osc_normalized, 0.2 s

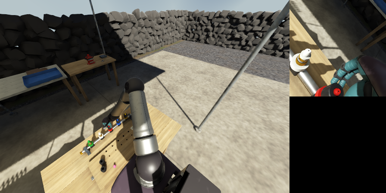R 569 -19 76, -2 0 -100, 93 37 -2, 25, tips 13 23 124, 24 63 125, 6 63 124, -11 43 56, -22 42 51. Base. Camera -2 91 887, 51 -53 -68, -72 -69 0

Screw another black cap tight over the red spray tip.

[0.006, -0.008, 0.003, -0.015, -0.026, -0.537, 0.78, 0.000, 0.000, 0.000, 0.000, 0.000, 0.000, 0.000, 0.000, 0.000, 0.000, 0.000, 0.000, 0.000, 0.000, 0.000, 0.000, 0.000, 0.000]
